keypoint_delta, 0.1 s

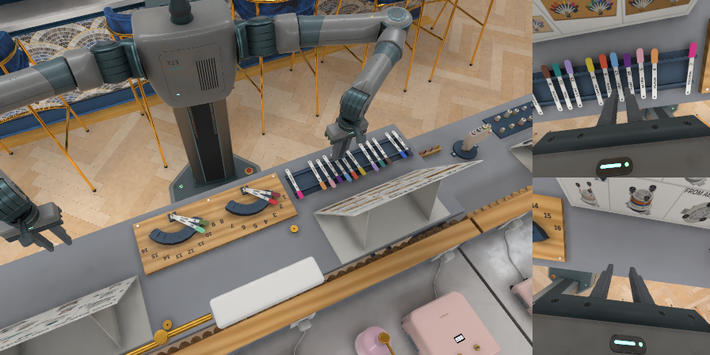R -582 953 380, 0 100 0, -92 0 -40, 38. L 260 1010 731, -1 100 0, -92 -1 -40, 17. Base. Camera 1067, 1 85 53, 100 -1 0

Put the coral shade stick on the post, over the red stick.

R500500500 L525517511503500501503499501 B500500500
